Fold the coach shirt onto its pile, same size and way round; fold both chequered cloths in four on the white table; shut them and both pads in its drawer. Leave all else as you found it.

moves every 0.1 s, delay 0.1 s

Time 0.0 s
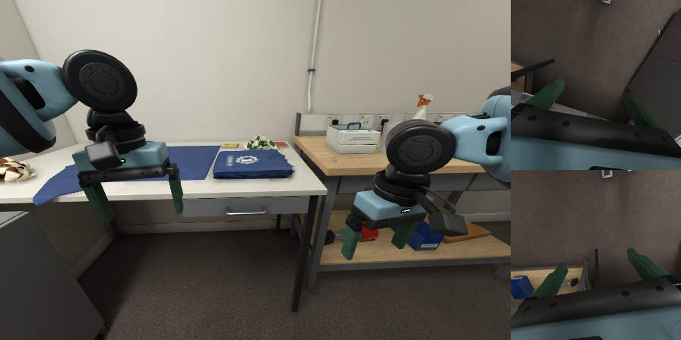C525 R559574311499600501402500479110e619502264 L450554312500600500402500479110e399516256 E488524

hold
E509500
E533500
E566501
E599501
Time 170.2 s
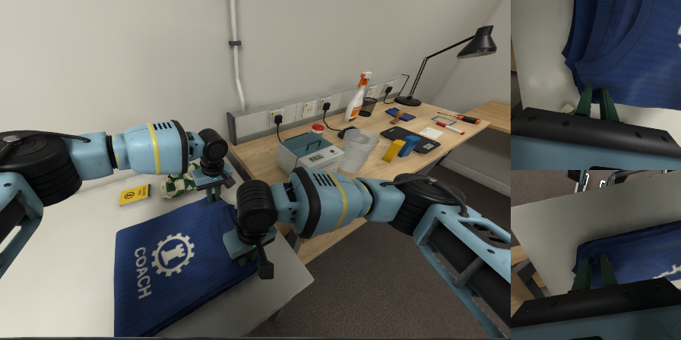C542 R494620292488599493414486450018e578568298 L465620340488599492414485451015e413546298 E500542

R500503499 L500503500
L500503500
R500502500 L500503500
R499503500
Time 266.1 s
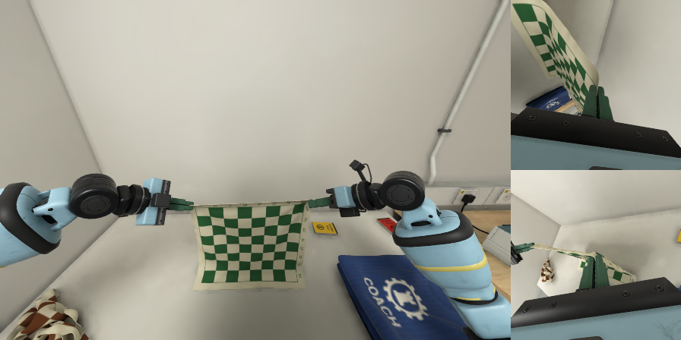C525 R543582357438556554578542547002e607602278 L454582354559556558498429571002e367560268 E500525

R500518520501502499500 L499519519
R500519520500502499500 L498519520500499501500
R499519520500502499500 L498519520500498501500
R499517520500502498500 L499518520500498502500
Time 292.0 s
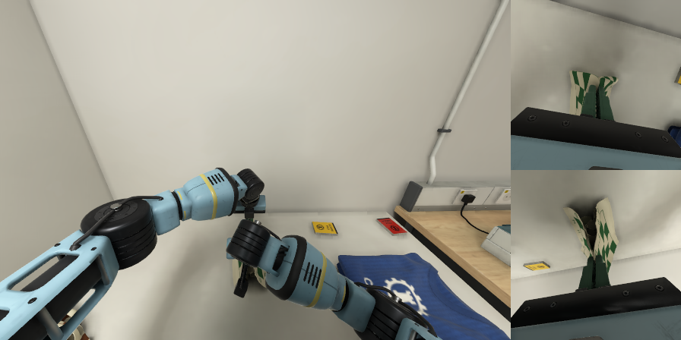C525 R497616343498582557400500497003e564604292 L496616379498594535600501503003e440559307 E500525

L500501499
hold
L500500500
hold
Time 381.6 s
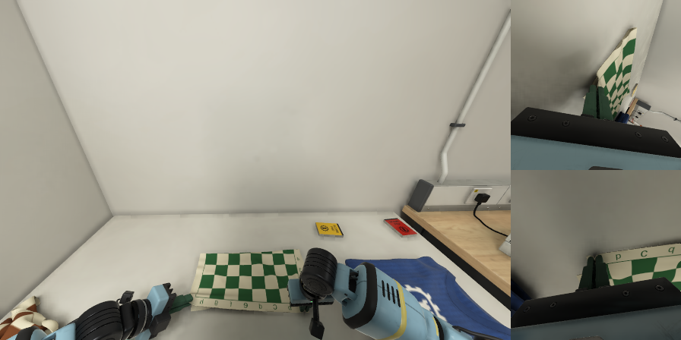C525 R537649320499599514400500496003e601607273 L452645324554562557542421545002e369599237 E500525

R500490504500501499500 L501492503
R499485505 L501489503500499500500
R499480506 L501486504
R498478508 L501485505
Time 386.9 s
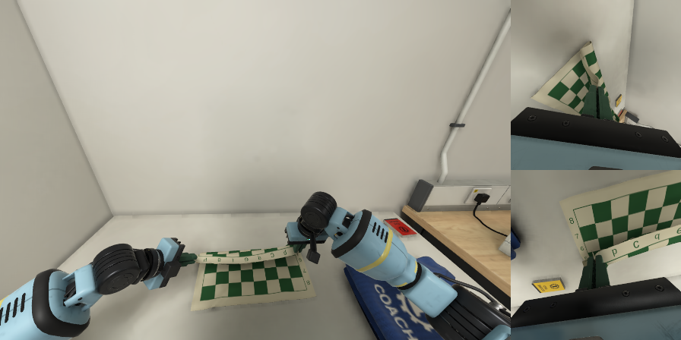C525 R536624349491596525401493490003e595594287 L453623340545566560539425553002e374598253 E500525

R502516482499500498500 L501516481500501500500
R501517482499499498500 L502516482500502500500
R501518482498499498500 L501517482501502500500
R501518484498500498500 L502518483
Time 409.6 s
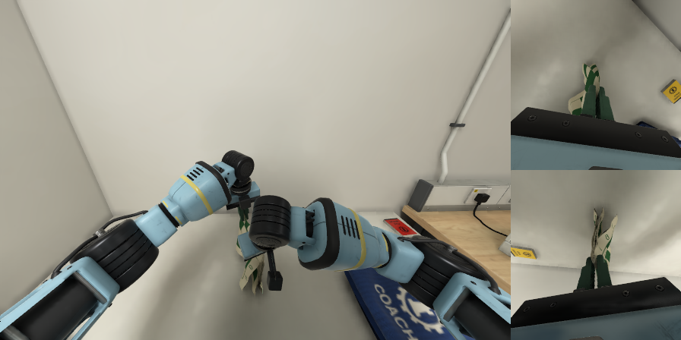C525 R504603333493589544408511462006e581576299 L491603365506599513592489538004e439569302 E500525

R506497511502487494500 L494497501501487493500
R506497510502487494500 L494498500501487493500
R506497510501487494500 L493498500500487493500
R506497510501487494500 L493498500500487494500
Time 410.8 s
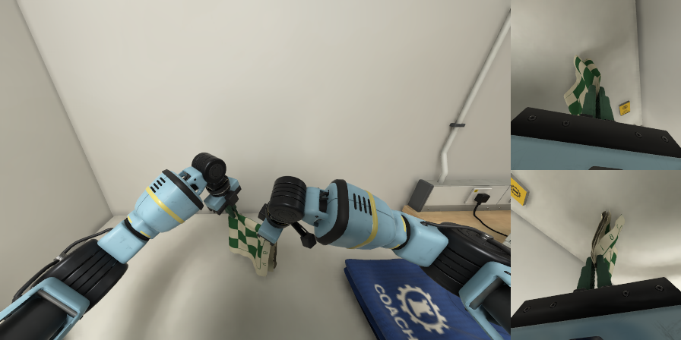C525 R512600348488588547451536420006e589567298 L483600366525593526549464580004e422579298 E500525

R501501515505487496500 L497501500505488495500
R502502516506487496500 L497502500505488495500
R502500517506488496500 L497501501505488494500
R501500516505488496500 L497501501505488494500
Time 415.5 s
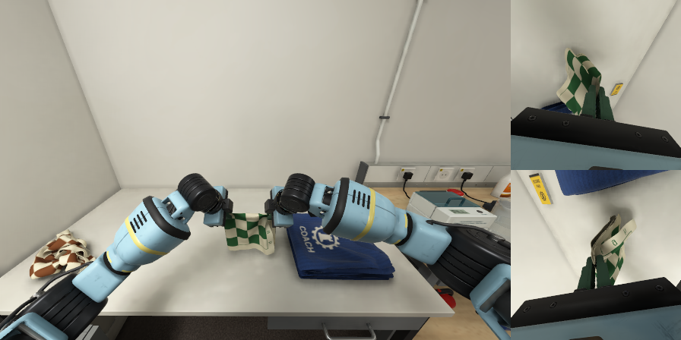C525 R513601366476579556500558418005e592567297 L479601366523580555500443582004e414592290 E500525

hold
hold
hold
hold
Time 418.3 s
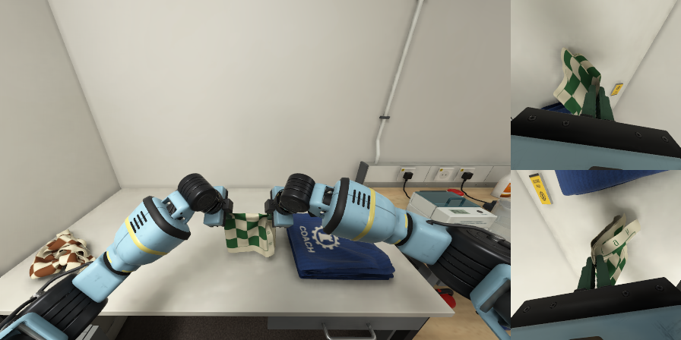C525 R513601366476579556500558418005e592567297 L479601366523580555500443582004e414592291 E500525

R502501512498499501500 L502501512498497504500
R502502516497499501500 L502502516497497505500
R502502520496499502500 L502501520496496506500
R503502521496499502500 L501502521496495507500
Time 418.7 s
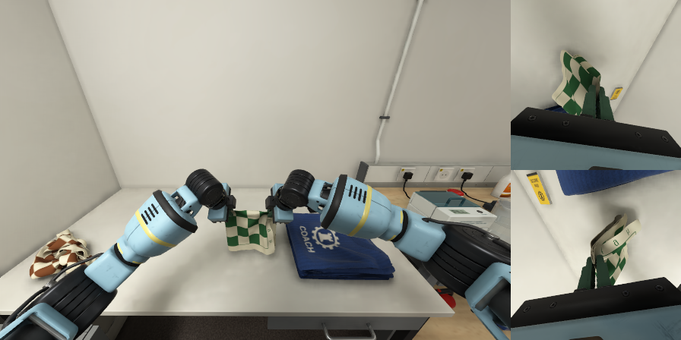C525 R514601371475581553500555416005e590567298 L480601371517583553500446584004e419589293 E500525

R502507514497499501500 L502507513498496506500
R502511505499499501500 L502512503500497504500
R500515494501499500500 L500515494502498501500
R500516487503500500500 L500516487503500500500
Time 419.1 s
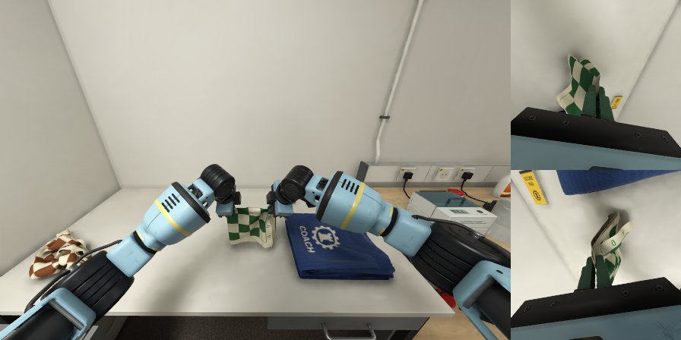C525 R515604377472583549500551414005e587568299 L480604376507586551500449586004e425585296 E500525

R500515481504500500500 L500514481504500500500
R501511479504500500500 L500510478504500500500
R501508477503500500500 L500509477503500500500
R500509477503500500500 L500510477503500500500
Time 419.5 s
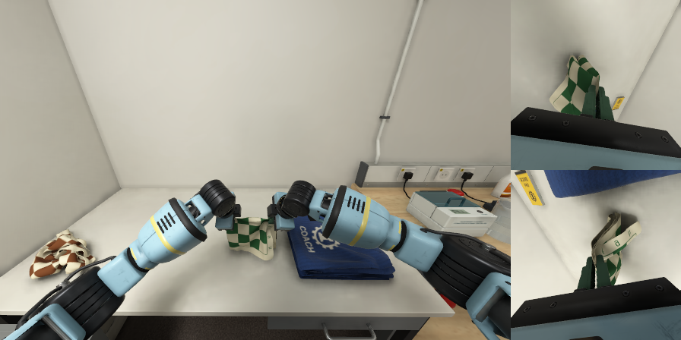C525 R515610369472580553500556417005e593572296 L480610369507583556500444583004e420592292 E500525

R500509477503499500500e513505493 L501509478503500500500
R500509477503499500500 L500509478503500500500
R501508478503500500500 L500509478503500500500
R501511478503500500500 L500511478503499500500
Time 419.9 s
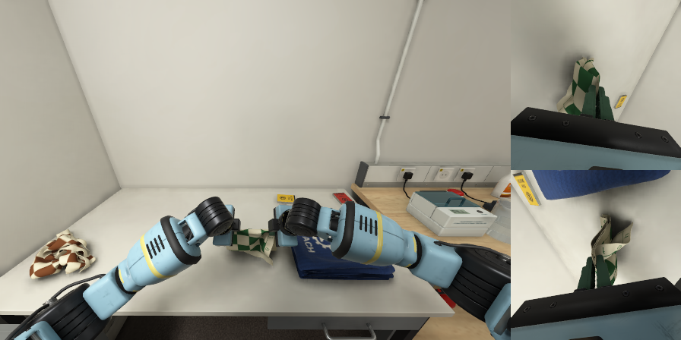C525 R515614360472577557501560420005e598575293 L481614360507580559500440580004e415598288 E500525

R500513480504500500500 L501512479504500500500
R500515481504500500500 L500514480504500500500
R500515481504500500500 L500515481504500499500
R500515481504500499500 L500515481504500499500
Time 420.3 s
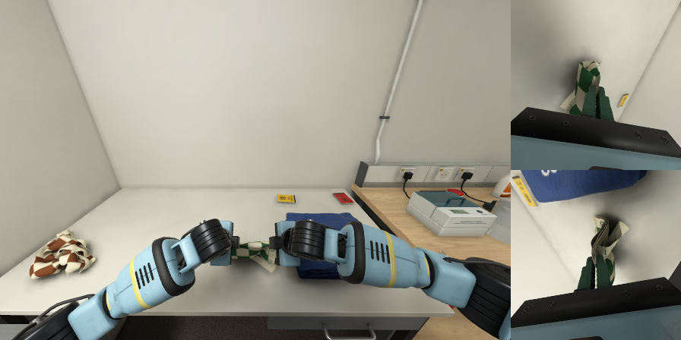C525 R515620350472574562500564423005e603582289 L480620349507576564500436577004e410605281 E500525

R500515482504501499500 L500516481503500500500
R500515481504501500500 L501516481503501500500
R500516481504500500500 L500515482504501500500
R500515481504500500500 L500515481504500500500
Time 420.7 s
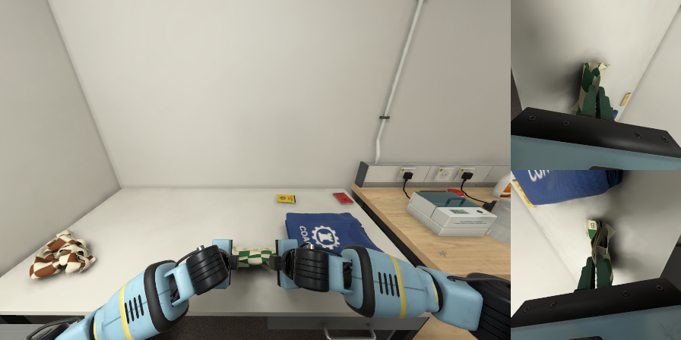C525 R515626341473570566500569427005e604587285 L481626341508573568500432573004e407610274 E500525

R500515481504500500500 L500515481504500499500
R500515481504500499500e502511493 L500515481505500499500
R500515482505500499500 L500515481506501500500
R500514482506501500500 L500514481506501500500
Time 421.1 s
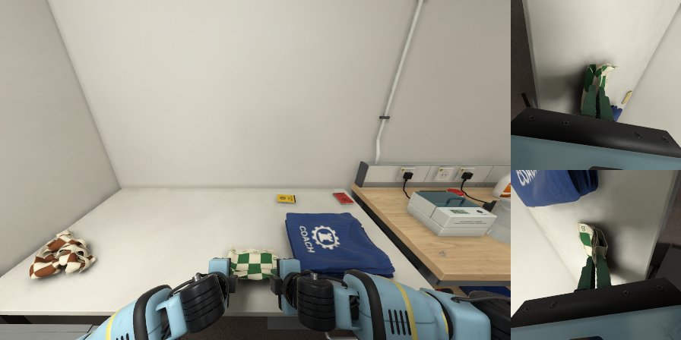C525 R515633333474566570501573432005e605593281 L481633333509568573499427568004e404614267 E500525

R500514481507501500500 L500514481506500500500
R500513481507500500500 L501514481507500500500
R500514481507500500500 L501514480507501500500
R500514481507501500500 L500513481507501499500
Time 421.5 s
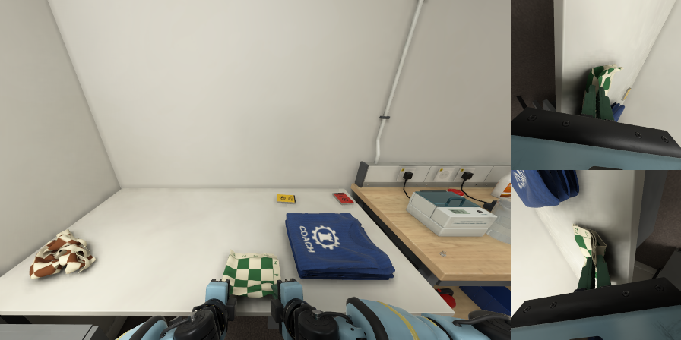C525 R515638326474560576500579438005e605598277 L481638326509562578500422562004e402618262 E500525

R500512483506501500500 L499512483506500499500
R500509486505500500500 L500510486505500500500e496504489
R500507490503500500500 L500508489504500500500
R500506493502500500500 L500506493
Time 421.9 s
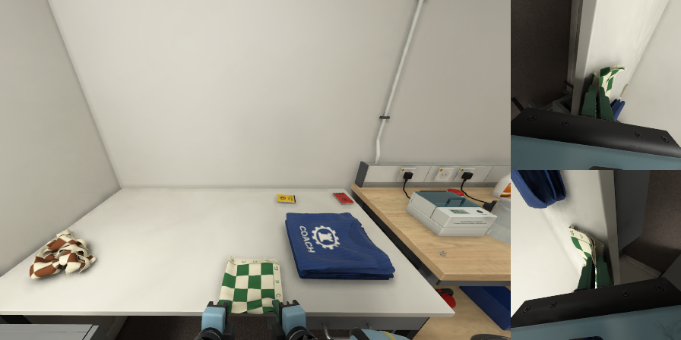C525 R515643319475553581500584445005e605605272 L481643319510555583500416555004e400621255 E500525

R500504496 L500504496501500500500
hold
hold
hold
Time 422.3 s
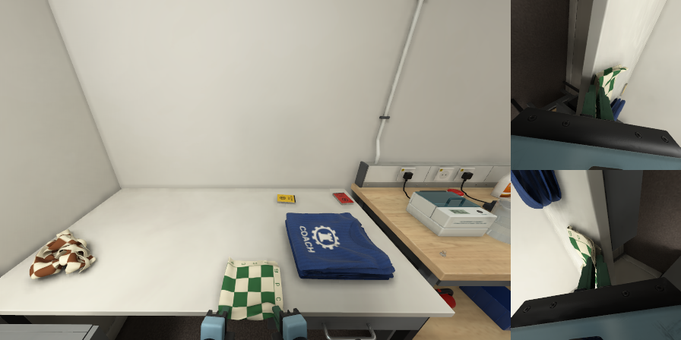C525 R515645317475552582500585447005e605606271 L481645316510553584500415553004e399621253 E500525

hold
hold
R500500501
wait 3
R500496502 L500496502499500500500
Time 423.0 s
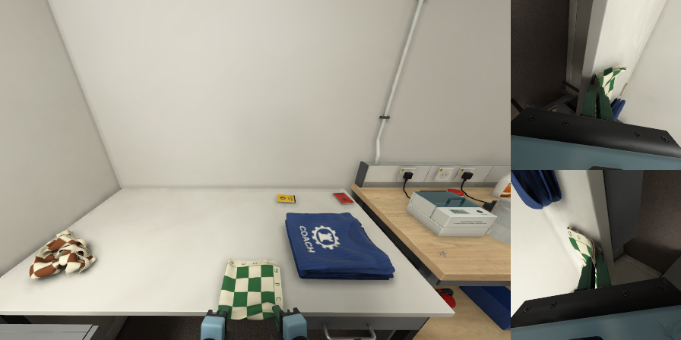C525 R515645317475552582500585447005e605606271 L481645317510553584500415553004e399621253 E500525

R500493505499500500500e499493507 L500493505498500500500
R500489508497500499500 L500489509497500500500
R499487510495500499500 L500487511496499500500
R500483513494500500500 L500483513495499501500
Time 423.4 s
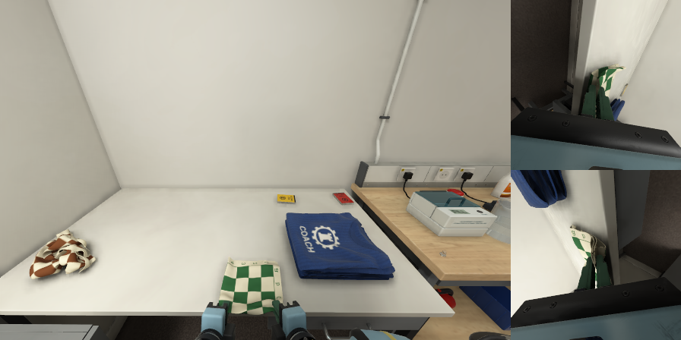C525 R515641320475555580501582443005e605602274 L481641320510557582499418557004e400620257 E500525

R500480515494500500500 L500480515494499501500
R500479515494499500500 L500479516494499500500
R500479515494499500500 L500479516493499500500
R500479515493500500500 L500479516493499501500
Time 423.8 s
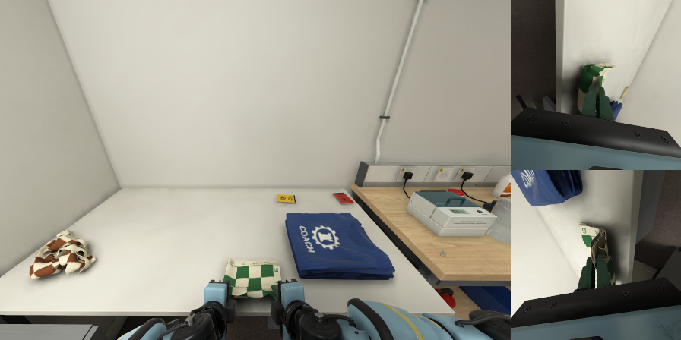C525 R515632327475562574500577436005e606596279 L481632326508564576499424564004e403616265 E500525

R500479515493500500500 L500479516493499501500
R500480516494500500500e499479512 L499480517494499501500
R500481518494500500500e499479512 L500480518494499501500
R500482519494500500500 L500481519494499501500
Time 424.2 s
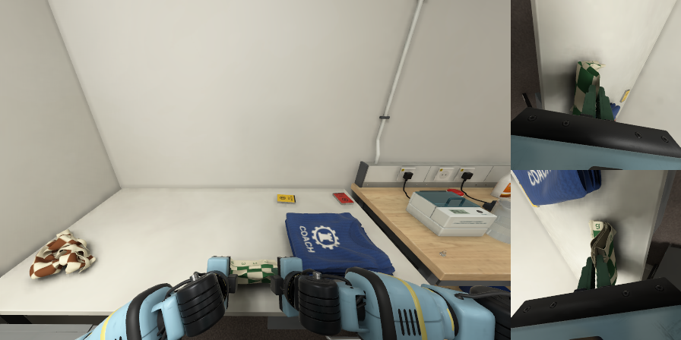C525 R515623334475569568500570429005e605587285 L481623334506571570500430572004e408611273 E500525

R500482519494499500500 L500482519494499500500
R500482519494499500500 L500482519494499500500
R500482519494500500500 L500482520494499501500
R500482520494500500500 L500482520494499501500
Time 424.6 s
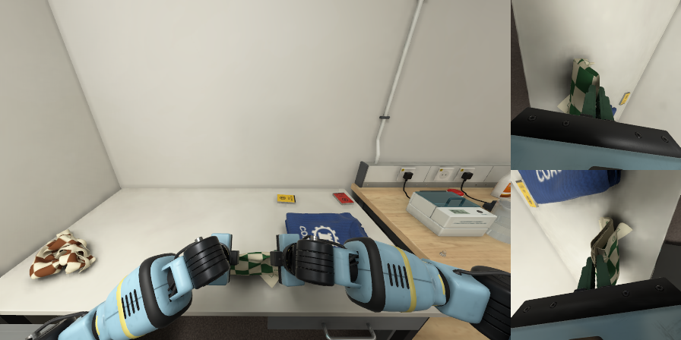C525 R515617341474574562500564423005e604582288 L481616341505577564500436577004e411607279 E500525

R500482519494500499500 L500482520494499501500
R500481520494500499500 L499482520494499501500
R500482519494500500500 L500482520494499501500
R500482519494500500500 L500482519494499501500
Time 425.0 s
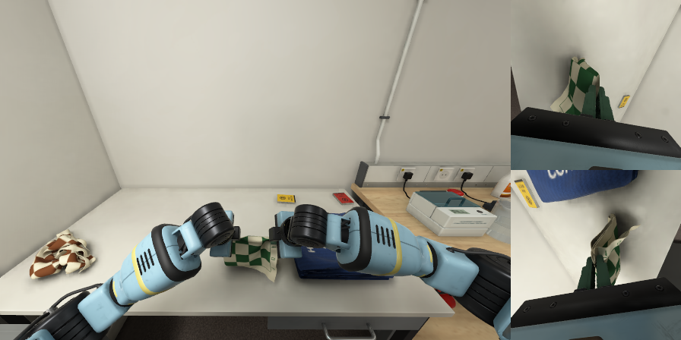C525 R515608351474580554500556417005e600574293 L481608351503583556500444583004e418598288 E500525

R500483519494500500500 L500482520495499500500
R499485522495500500500 L499486522495500500500
R500490523495500500500 L499491523494500501500
R500493525495500500500 L500494525495499501500
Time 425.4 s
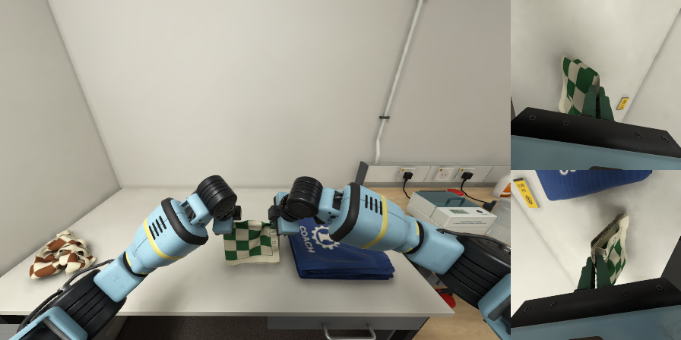C525 R515602360474584547500549413005e594569296 L481602360502588548500452588004e423590294 E500525

R500495526495500500500 L500495526495499501500
R500496527495500500500 L500496526495500500500
R500496526495500500500 L499496526496500500500
R500496523496500500500 L499497524496500500500
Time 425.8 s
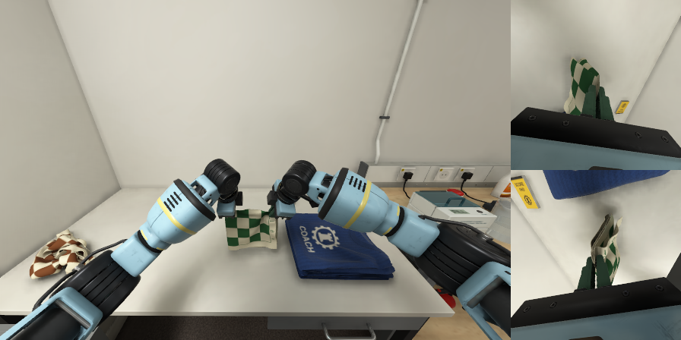C525 R515600371474588540500542409005e586566299 L480600371501591542500458591004e430582298 E500525

R500497519497500500500 L500497520497500500500
R500498515498500500500 L500498515498499501500
R500498510 L500499509498499501500
R500499505499501500500 L500499505499500500500
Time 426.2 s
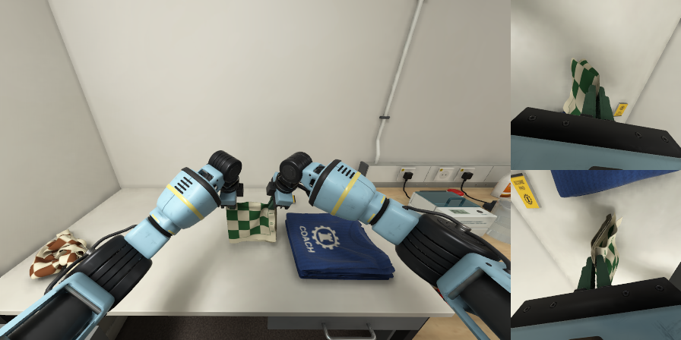C525 R515599377474589537500539408005e580564301 L480600377500592538500462592004e435577300 E500525

hold
hold
hold
hold
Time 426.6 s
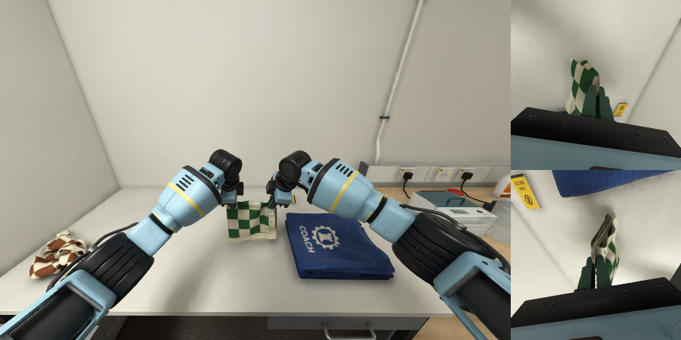C525 R515599378474589537500538407005e579564301 L481599378500593538500462593004e436576300 E500525

hold
hold
hold
hold
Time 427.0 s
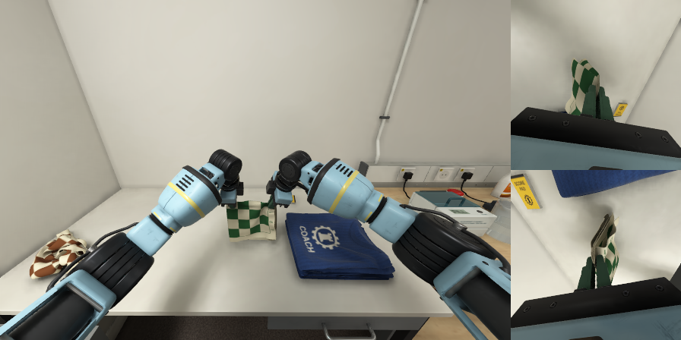C525 R515599378474589537500538407005e579564301 L481599378500593538500462593004e436576300 E500525

hold
hold
hold
hold
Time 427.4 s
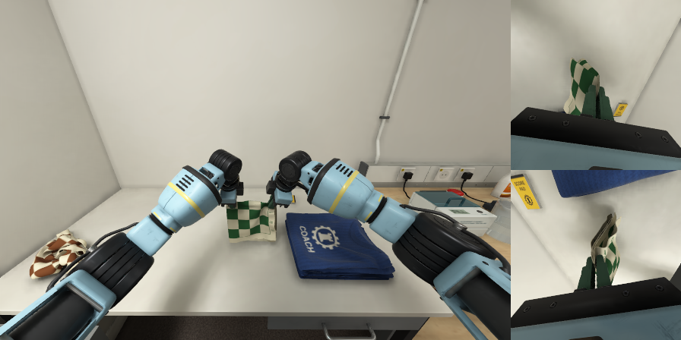C525 R515599378474589537500538407005e579564301 L481599378500593538500462593004e436576300 E500525

hold
hold
hold
hold
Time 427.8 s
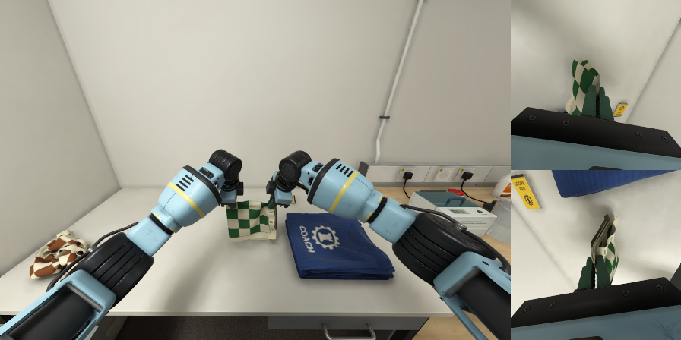C525 R515599378474589537500538407005e579564301 L481599378500593538500462593004e436576300 E500525

hold
hold
hold
hold
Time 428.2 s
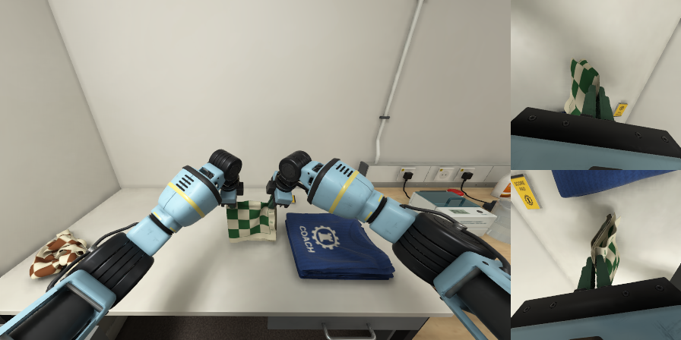C525 R515599378474589537500538407005e579564301 L481599378500593538500462593004e436576300 E500525

hold
hold
hold
hold
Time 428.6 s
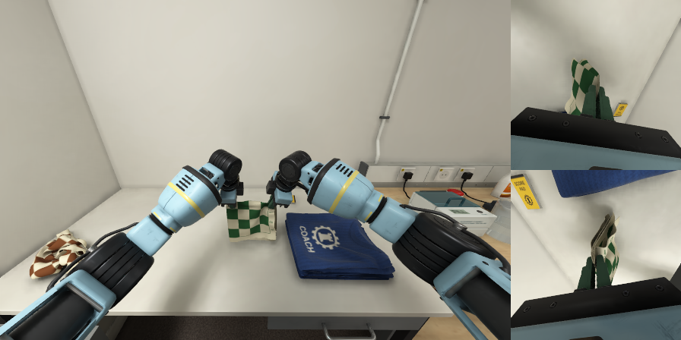C525 R515599378474589537500538407005e579564301 L481599378500593538500462593004e436576300 E500525

hold
hold
hold
hold
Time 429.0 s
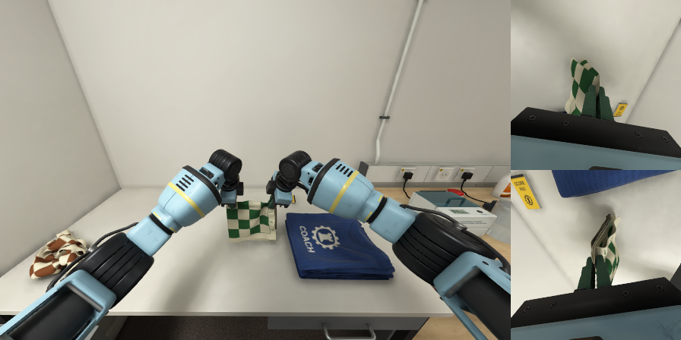C525 R515599378474589537500538407005e579564301 L481599378500593538500462593004e436576300 E500525

hold
hold
hold
hold
hold
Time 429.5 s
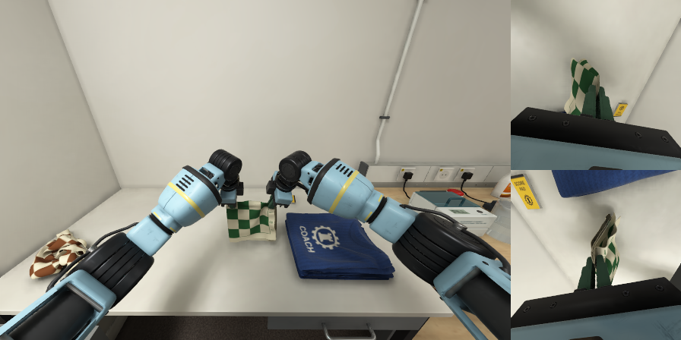C525 R515599378474589537500538407005e579564301 L481599378500593538500462593004e436576300 E500525

R500502499501499499500 L500502498
R500505496502499499500 L500505495501500500500
R500509493503500500500e511504497 L500508492503500500500
R500511491503500501500 L500511490504500500500
R501513489504500500500 L500513488504500500500
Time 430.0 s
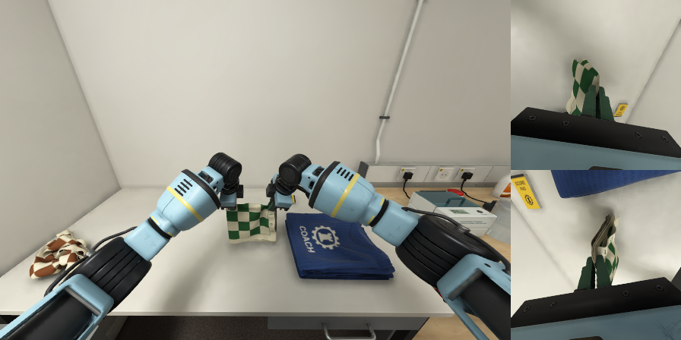C525 R515602376474588540500541409005e583566300 L481602376500591541500459591004e432581299 E500525

R501516486505499500500 L500515486505500500500
R501513484505499500500 L500513484506500500500
R500510482505500500500 L500510482506500500500
R500508480506500500500 L500507480505500500500
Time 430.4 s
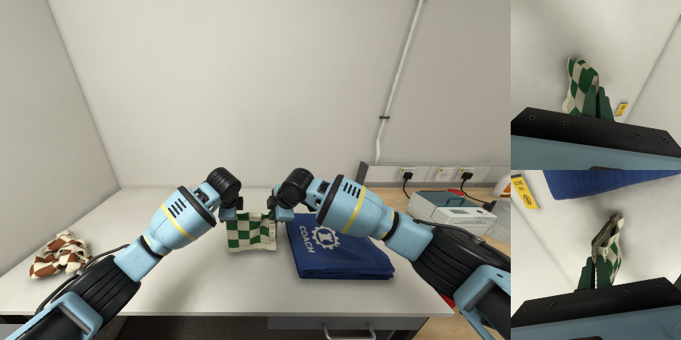C525 R515607370474585546501548412005e590571297 L481607370500588548500452588004e426590294 E500525

R500507480506500500500 L500506479505500500500
R501505480506500500500 L500506479506500500500
R500505479506500500500 L500506480506500500500e485512491
R500506479506500501500 L500505479506500500500
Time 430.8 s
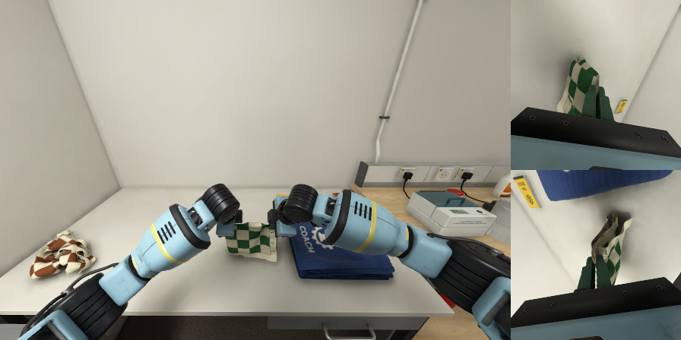C525 R515610363474581553501555416005e595574295 L480610362500584555500445584004e422595291 E500525

R501505479506500500500 L500505479506500500500
R501504480506499500500 L501504480506500500500
R500505480506500500500 L501506480505500500500
R500507480506500500500 L500507480505501500500
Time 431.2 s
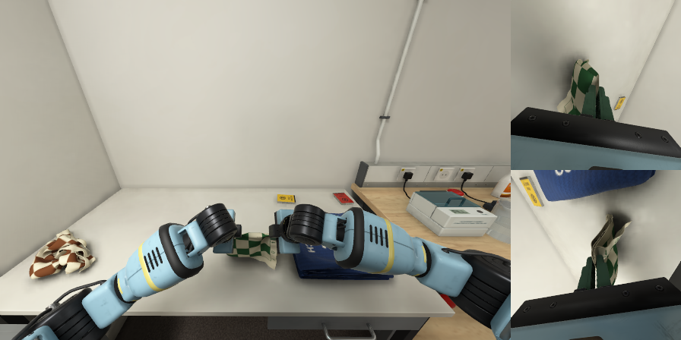C525 R516611353474576560501562422005e600577291 L481611353501578562499438578004e416600287 E500525

R500509480506500500500e508507493 L499508481506501499500
R500511482505500500500 L500511482506501499500
R500513484505500500500 L500514483505500500500
R500515485505500500500 L501515484505500500500
